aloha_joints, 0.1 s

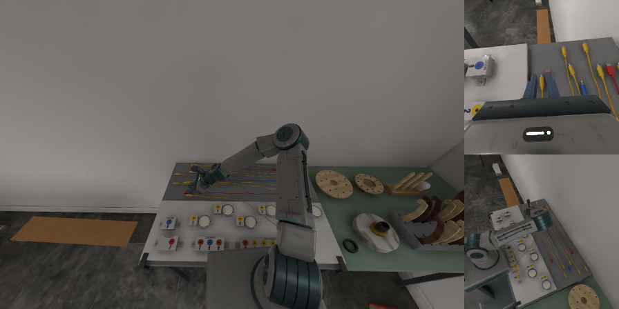R joints 19 67 53 114 22 0 -103, 497 337 72, 9 74 -66, 99 -10 1, 18. Torso joints 569. Base. Camera 6 144 784, 72 -5 -69, -7 -100 0
[0.334, 1.169, 0.928, 1.987, 0.386, 0.005, -1.799, 0.16, 0.569, 0.000, 0.000, 0.000]

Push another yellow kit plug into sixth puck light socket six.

[0.338, 1.195, 0.925, 1.987, 0.374, -0.011, -1.806, 0.15, 0.569, 0.000, 0.000, 0.000]
